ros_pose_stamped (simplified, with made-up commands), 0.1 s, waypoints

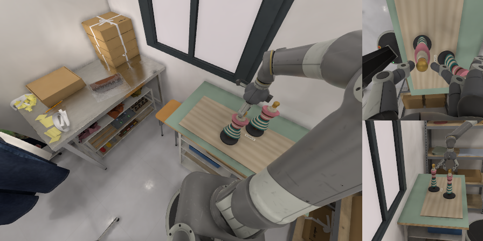R 508 -69 301, 0 0 -100, 83 -56 0, 39, tips 0 -32 176, 30 122 160, 0 31 178, -30 124 157. Base. Camera 10 171 869, 55 11 -83, 19 -98 0
pose: {position: {x: 0.5081, y: -0.0688, z: 0.3008}, orientation: {x: 0.883, y: 0.469, z: 0.002, w: 0.001}}
gripper: {position: 0.0394}
thumb: {thumb_x: 0.0000, thumb_y: -0.0321, thumb_z: 0.1759}
index: {index_x: 0.0303, index_y: 0.1219, index_z: 0.1595}
middle: {middle_x: 0.0000, middle_y: 0.0306, middle_z: 0.1781}
ring: {ring_x: -0.0303, ring_y: 0.1245, ring_z: 0.1570}
base: {forward: 0.0000, left: 0.0000, turn_left: 0.000}

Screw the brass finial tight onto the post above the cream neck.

pose: {position: {x: 0.5081, y: -0.0688, z: 0.3000}, orientation: {x: 0.765, y: 0.644, z: 0.002, w: 0.000}}
gripper: {position: 0.0399}
thumb: {thumb_x: 0.0000, thumb_y: -0.0326, thumb_z: 0.1760}
index: {index_x: 0.0303, index_y: 0.1241, index_z: 0.1576}
middle: {middle_x: 0.0000, middle_y: 0.0300, middle_z: 0.1780}
ring: {ring_x: -0.0303, ring_y: 0.1236, ring_z: 0.1578}
base: {forward: 0.0000, left: 0.0000, turn_left: -0.001}
